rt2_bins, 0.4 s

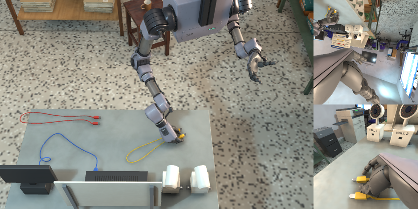R 362 -200 13, -4 61 -79, 98 -11 -14, 15, tips 15 25 124, 22 67 125, 5 43 74, -11 40 66, -27 37 59. L 336 251 335, 86 10 50, -36 82 45, 96, tips 15 12 123, 26 -105 124, 5 -106 125, -16 -106 122, -40 -102 103. Base. Camera 1196 -655 1605, -55 21 -81, 35 94 1

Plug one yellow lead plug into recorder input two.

0 128 129 128 128 128 128 228 128 131 128 128 126 128 128 128 128 128 128 128 128 128 128 128 128 128 128 128 128 0 128 128 128 128 128 128 128 128 128 128 128 128 128 128 128 128 128 128
